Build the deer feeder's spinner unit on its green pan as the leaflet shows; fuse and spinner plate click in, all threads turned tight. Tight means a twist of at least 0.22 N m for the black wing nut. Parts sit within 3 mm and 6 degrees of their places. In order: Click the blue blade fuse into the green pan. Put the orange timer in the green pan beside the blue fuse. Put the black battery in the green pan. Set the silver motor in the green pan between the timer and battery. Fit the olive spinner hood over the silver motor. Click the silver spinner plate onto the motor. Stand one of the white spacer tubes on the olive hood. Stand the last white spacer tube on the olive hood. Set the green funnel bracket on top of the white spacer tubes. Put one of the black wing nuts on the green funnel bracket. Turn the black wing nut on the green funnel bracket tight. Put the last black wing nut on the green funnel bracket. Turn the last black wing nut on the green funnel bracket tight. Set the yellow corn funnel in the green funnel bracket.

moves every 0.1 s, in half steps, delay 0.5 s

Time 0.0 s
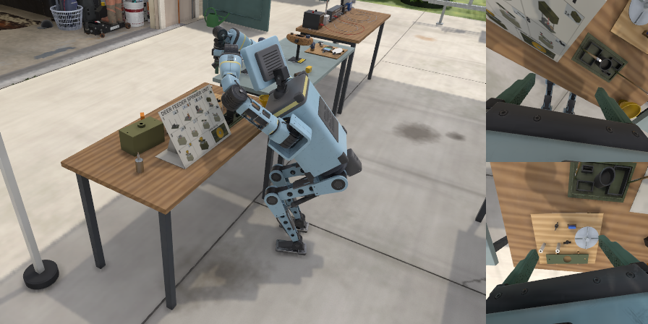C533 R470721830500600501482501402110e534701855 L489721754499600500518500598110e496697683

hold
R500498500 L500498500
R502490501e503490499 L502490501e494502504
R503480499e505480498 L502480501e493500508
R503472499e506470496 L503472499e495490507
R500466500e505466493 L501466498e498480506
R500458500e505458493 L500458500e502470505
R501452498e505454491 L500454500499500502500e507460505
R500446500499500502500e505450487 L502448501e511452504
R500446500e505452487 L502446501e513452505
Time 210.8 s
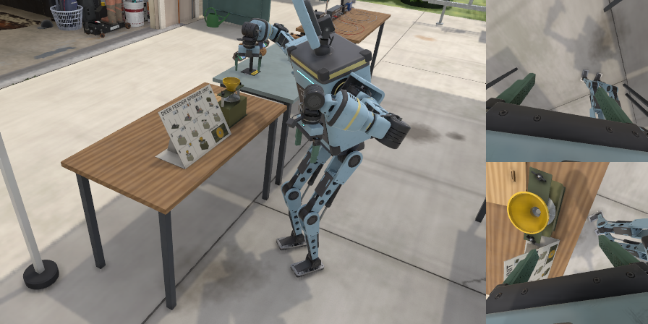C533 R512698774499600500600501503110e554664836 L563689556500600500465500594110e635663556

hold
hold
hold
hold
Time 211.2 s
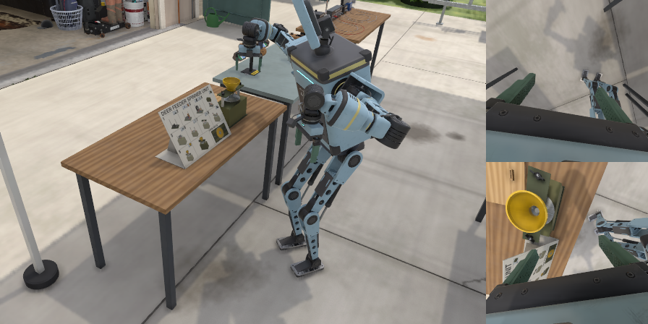C533 R512698773499600500600501503110e553664836 L563689556500600500465500594110e635663556

hold
hold
hold
hold
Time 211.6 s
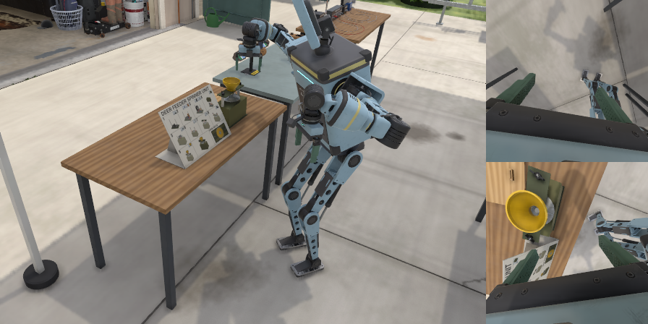C533 R512698773499600500600501503110e553664836 L563689556500600500465500594110e635663556

done
